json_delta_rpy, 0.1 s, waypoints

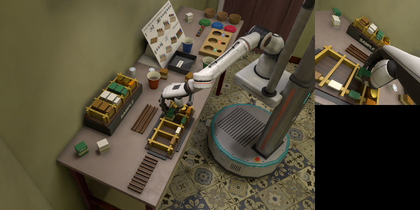R 163 772 105, 0 -1 -100, 91 41 0, 28, tips 21 40 177, 34 89 178, 9 91 178, -14 58 92, -30 56 83. Base. Camera -486 1440 1188, 50 -44 -75, -65 -76 1

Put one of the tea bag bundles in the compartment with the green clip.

{"arm": {"position": {"x": -0.3, "y": -0.2, "z": -27.3}, "rotation": {"roll": 0.4, "pitch": 0.3, "yaw": 0.8}, "grip": 0.19, "thumb": {"thumb_x": 0.0, "thumb_y": 1.0, "thumb_z": 0.0}, "index": {"index_x": -0.4, "index_y": -1.4, "index_z": -0.6}, "middle": {"middle_x": -0.1, "middle_y": -0.6, "middle_z": -0.4}, "ring": {"ring_x": -0.1, "ring_y": 0.0, "ring_z": 0.2}, "little": {"little_x": 0.5, "little_y": 0.1, "little_z": 0.0}}, "base": {"forward": 0.3, "left": -0.5, "turn_left": 0.0}}
